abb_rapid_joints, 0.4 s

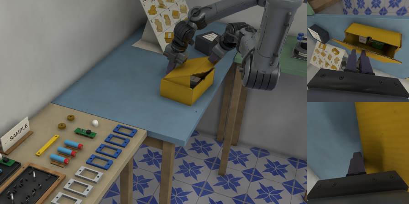R joints 32 15 -49 50 -33 -45 -20, 554 -162 63, 26 1 -97, -97 -2 -26, 0. L joints 3 -1 -64 87 26 -52 35, 362 -168 184, 50 -36 -78, 17 93 -32, 14. Torso joints 725. Base. Camera -173 1222 913, 42 -73 -54, -85 -52 4
T_ROB_R: MoveAbsJ [32.0,14.6,-48.9,49.9,-33.1,-45.2,-19.7], vmax, fine, tool0;
T_ROB_R: g_MoveTo 0.0;
T_ROB_L: MoveAbsJ [3.3,-1.3,-64.4,86.9,25.6,-52.3,34.8], vmax, fine, tool0;
T_ROB_L: g_MoveTo 13.7;
Set_torso [724.9];
Set_base [0.0,0.0,0.0];

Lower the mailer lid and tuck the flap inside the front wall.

T_ROB_R: MoveAbsJ [32.0,14.6,-49.0,50.0,-33.1,-45.2,-19.7], vmax, fine, tool0;
T_ROB_L: MoveAbsJ [1.1,-3.2,-64.3,74.2,23.4,-40.4,38.2], vmax, fine, tool0;
Set_base [0.2,-0.1,0.0];
